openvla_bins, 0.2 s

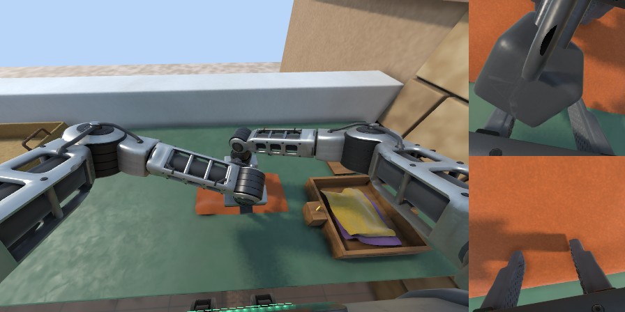R 22 97 613, 0 69 72, -100 4 -4, 50. L 27 150 508, -1 44 90, 100 -4 3, 50. Base. Head -4 48. Camera 547, 0 -67 -74

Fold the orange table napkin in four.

128 134 132 128 128 128 115 128 128 128 128 128 128 116 128 128 128 128 128
